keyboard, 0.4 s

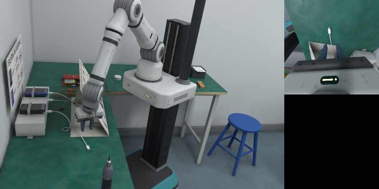R -161 709 1028, -12 96 24, -88 1 -48, 29. Base. Camera 828, 6 44 89, 99 -13 0

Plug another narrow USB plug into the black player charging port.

> d6 f41 w2
